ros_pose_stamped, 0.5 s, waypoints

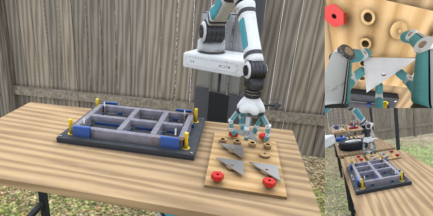R 433 383 66, 0 0 -100, 94 -35 0, 74, tips 0 -37 147, 70 -23 147, 26 36 146, -31 43 146, -35 -12 147. Base. Camera 1562 786 597, -76 -55 -35, -59 80 2
pose: {position: {x: 0.4327, y: 0.3833, z: 0.0660}, orientation: {x: -0.823, y: -0.568, z: -0.002, w: 0.001}}
gripper: {position: 0.0737}
thumb: {thumb_x: 0.0000, thumb_y: -0.0373, thumb_z: 0.1474}
index: {index_x: 0.0702, index_y: -0.0231, index_z: 0.1468}
middle: {middle_x: 0.0264, middle_y: 0.0356, middle_z: 0.1461}
ring: {ring_x: -0.0305, ring_y: 0.0432, ring_z: 0.1461}
little: {little_x: -0.0350, little_y: -0.0121, little_z: 0.1470}
base: {forward: 0.0000, left: 0.0000, turn_left: 0.000}

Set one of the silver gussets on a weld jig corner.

pose: {position: {x: 0.4566, y: 0.2023, z: 0.0905}, orientation: {x: -0.695, y: -0.719, z: 0.004, w: -0.001}}
gripper: {position: 0.0590}
thumb: {thumb_x: 0.0000, thumb_y: -0.0314, thumb_z: 0.1460}
index: {index_x: 0.0699, index_y: -0.0229, index_z: 0.1468}
middle: {middle_x: 0.0245, middle_y: 0.0320, middle_z: 0.1455}
ring: {ring_x: -0.0285, ring_y: 0.0350, ring_z: 0.1448}
little: {little_x: -0.0301, little_y: -0.0096, little_z: 0.1456}
base: {forward: 0.0000, left: 0.0001, turn_left: 0.000}
